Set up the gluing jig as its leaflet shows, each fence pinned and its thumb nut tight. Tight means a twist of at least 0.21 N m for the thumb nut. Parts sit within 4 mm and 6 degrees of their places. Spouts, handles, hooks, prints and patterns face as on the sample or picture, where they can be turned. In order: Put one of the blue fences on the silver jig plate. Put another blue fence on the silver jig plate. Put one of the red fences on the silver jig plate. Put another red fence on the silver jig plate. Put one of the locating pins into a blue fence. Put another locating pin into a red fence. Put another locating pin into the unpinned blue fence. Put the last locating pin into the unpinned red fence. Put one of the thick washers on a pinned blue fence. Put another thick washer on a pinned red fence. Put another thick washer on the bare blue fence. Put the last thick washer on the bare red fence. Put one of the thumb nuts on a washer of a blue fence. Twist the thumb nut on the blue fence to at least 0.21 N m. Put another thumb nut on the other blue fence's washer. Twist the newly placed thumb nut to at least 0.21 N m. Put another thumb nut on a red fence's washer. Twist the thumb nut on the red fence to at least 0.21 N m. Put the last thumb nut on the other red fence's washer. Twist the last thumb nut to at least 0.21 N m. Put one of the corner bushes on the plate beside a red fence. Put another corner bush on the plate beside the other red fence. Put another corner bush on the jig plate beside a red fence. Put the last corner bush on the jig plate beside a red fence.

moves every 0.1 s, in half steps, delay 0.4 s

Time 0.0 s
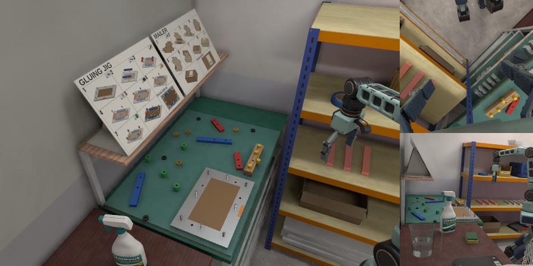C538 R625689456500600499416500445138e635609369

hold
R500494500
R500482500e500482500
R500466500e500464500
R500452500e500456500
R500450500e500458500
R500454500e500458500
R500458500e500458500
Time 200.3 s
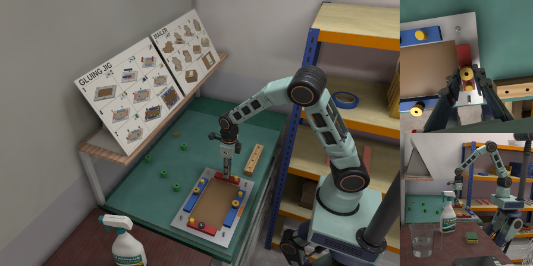C538 R525733475500600500529500596027e574603433

R501492502502392499500
R500494500502388499500
R499498498500388500500
R500500500500390500500
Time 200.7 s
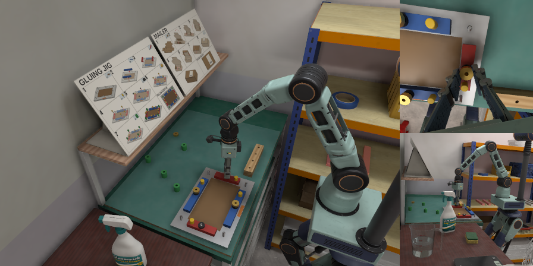C538 R524733475500600500495500600027e576603436

R500500500500390500500
R499500498500390500500
R500500500500388500500
R502500499502392499500e516502528
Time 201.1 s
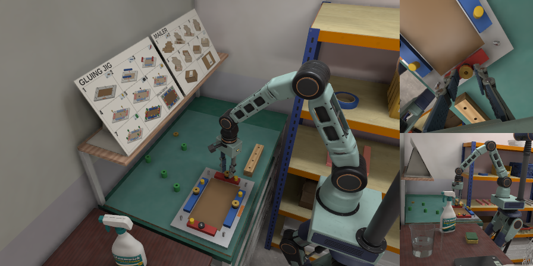C538 R525732475500600500424500565035e579602440

R502500499501392497500
R500500500499392498500
R498500501500390500500
R501500502500390500500
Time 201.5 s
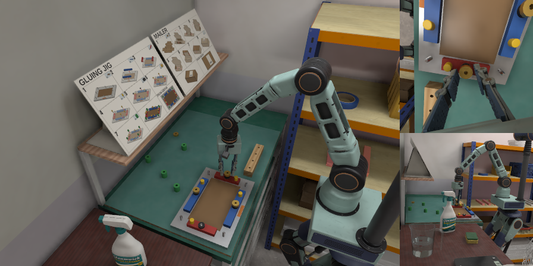C538 R524732475499600500401499487035e582601445

R500500500502390499500
R500500500500390500500
R500500500499388498500
R501500502501390497500
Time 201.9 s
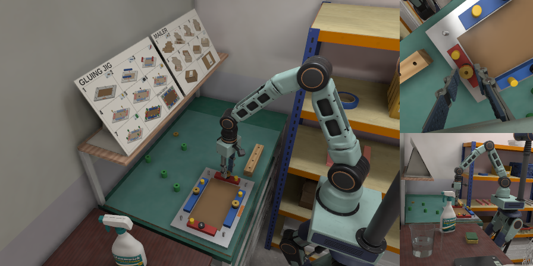C538 R524732475500600500441500419035e585602450

R500500500502390499500
R499500498500390500500e517510534
R500502500499390498500
R499502503499392498500
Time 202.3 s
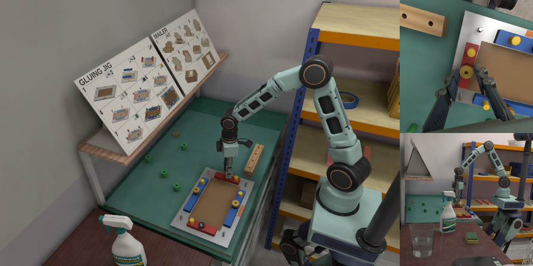C538 R525732475500600500520500402035e588603456

R499500498500390500500
R500500500500392500500
R500502500499392498500
R498504501500396500500
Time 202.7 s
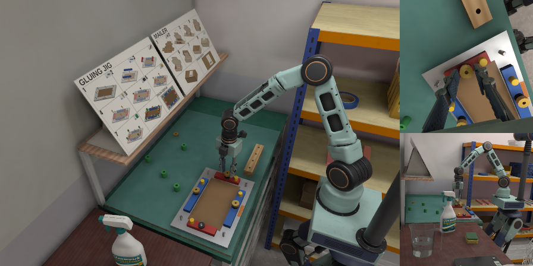C538 R524732475500600500586500448035e591605462

R500504500500408500500
R502502499500426500500e513518529
R499502498500456500500
hold
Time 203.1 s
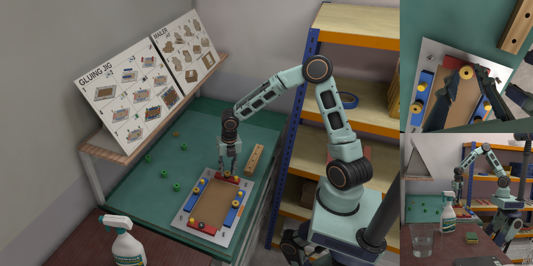C538 R524732475500600500596500528035e594608469

R500500500
hold
R500500500500504500465
R500500500500526500500
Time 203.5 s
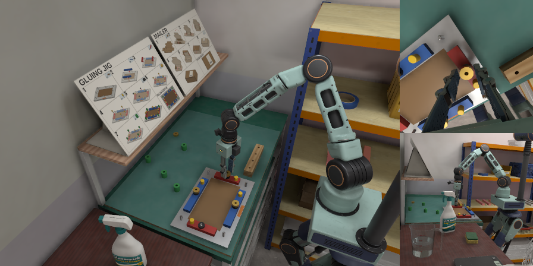C538 R524733475500600500568500574035e596611475

R500500500500552500500
R500500500500578500500
R500500500500598500500
R500500500501606502500
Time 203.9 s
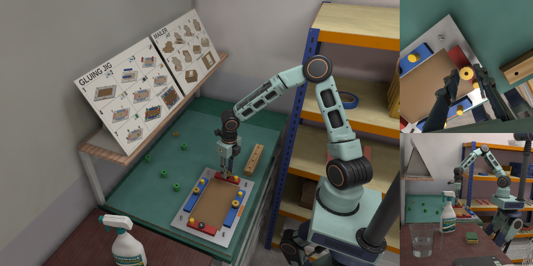C538 R524733475500600500568500573034e596611475

R500500500501610502500
R500500500500608500500
R500500500500610500500
R500500500501610502500
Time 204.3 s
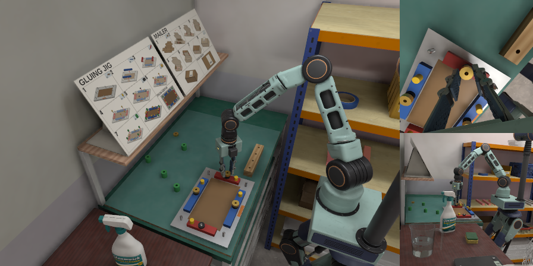C538 R524733475500600500596500528028e594608470

R500500500501608502500
R498500501500610500500
R498500501500612500500
R498500501501608502500
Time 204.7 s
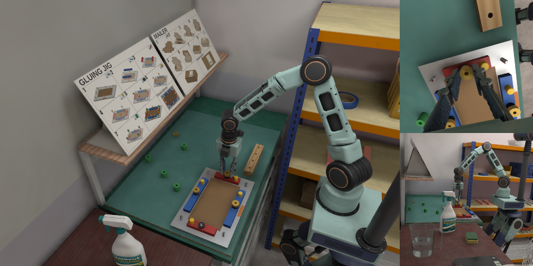C538 R525733475500600500586500448028e590605462

R498500501501608502500
R498500501501610502500
R498500501501610502500e492496482
R498500501499610503500
